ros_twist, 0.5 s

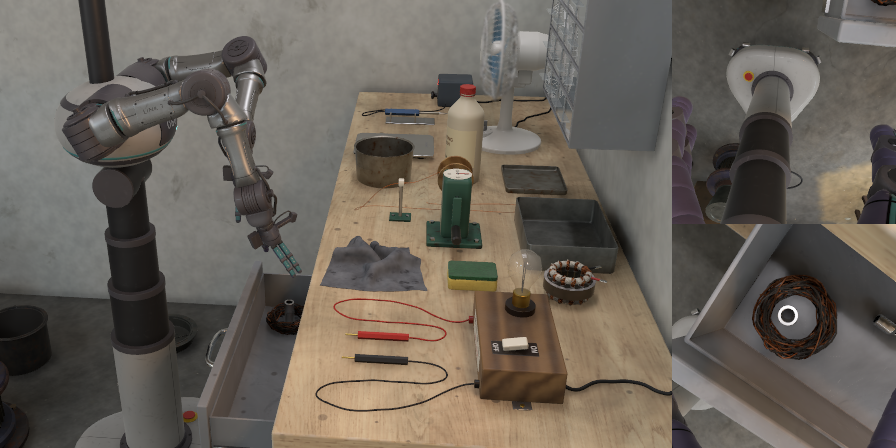R 377 -148 152, 26 22 -94, 64 -77 0, 83, tips 0 -61 89, 8 61 90, -8 61 90. L 274 -28 214, 0 0 -100, 0 -100 0, 83, tips 0 50 96, 8 -49 97, -8 -49 97. Camera 643 -1623 968, -9 89 -44, 99 10 0

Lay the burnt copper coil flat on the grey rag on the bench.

right_twist: {linear: {x: 0.022, y: -0.003, z: -0.145}, angular: {x: 0.00, y: 0.00, z: 0.00}}
right_gripper: {position: 0.083}
right_thumb: {thumb_x: 0.000, thumb_y: 0.000, thumb_z: 0.000}
right_index: {index_x: 0.000, index_y: 0.000, index_z: 0.000}
right_middle: {middle_x: 0.000, middle_y: 0.000, middle_z: 0.000}
left_twist: {linear: {x: 0.000, y: 0.000, z: 0.000}, angular: {x: 0.00, y: 0.00, z: 0.00}}
left_gripper: {position: 0.083}
left_thumb: {thumb_x: 0.000, thumb_y: 0.000, thumb_z: 0.000}
left_index: {index_x: 0.000, index_y: 0.000, index_z: 0.000}
left_middle: {middle_x: 0.000, middle_y: 0.000, middle_z: 0.000}
